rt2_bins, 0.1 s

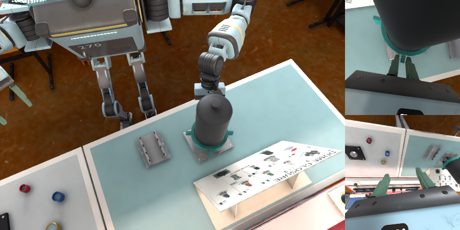R 495 -207 359, 34 25 -91, -58 81 0, 70. L 458 385 82, 44 -6 -90, -15 -99 -1, 18. Base. Camera 901 208 951, -47 3 -88, 16 99 -5

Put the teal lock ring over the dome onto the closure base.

0 128 128 128 128 128 128 93 128 126 134 128 128 140 200 128 128 128
